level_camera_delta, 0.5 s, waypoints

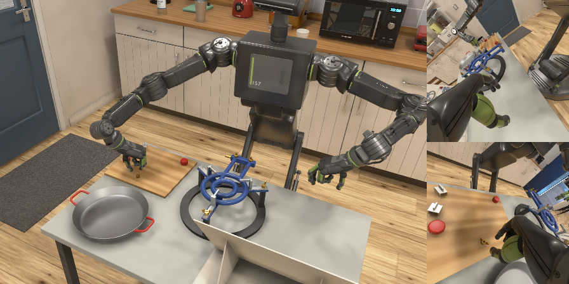R -265 895 1144, -1 100 -1, 95 1 31, 10, tips 15 29 125, 15 65 126, 7 44 74, -10 41 66, -22 39 59. L 405 802 969, 1 100 4, 93 1 -36, 66, tips 15 -6 124, 23 -87 125, 6 -87 125, -10 -40 66, -22 -39 60. Base. Camera 967, 2 56 83, 100 -3 0

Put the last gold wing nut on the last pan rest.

R504535503501506498496t501504499i501495499m500500500r500500500l500500500 L500500500500500500501t500500500i500500500m500499500r500500500l501500500 B500500500
